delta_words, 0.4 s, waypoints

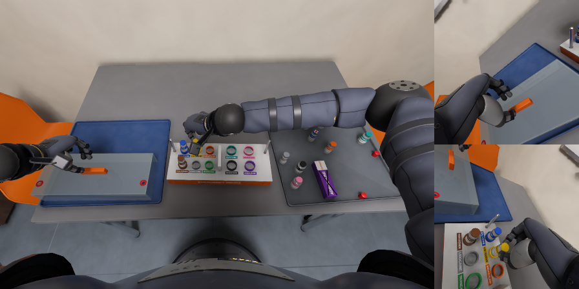R -67 546 358, -5 100 4, -76 -6 65, 5, tips 15 33 124, 16 61 125, 7 45 63, -10 42 56, -22 42 51. L -382 511 263, 0 100 0, 1 0 -100, 26, tips 15 -26 124, 24 -67 125, 7 -67 126, -10 -40 66, -21 -39 60. Base. Head -1 58. Camera 1377, 0 85 53, 100 0 0

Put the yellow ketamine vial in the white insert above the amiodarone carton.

R down 10 close 5t501511497i501489497m500500500r500500500l501500500 L right 0t500501500i500500500m500500500r500500500l500500500 B500500500 E500500
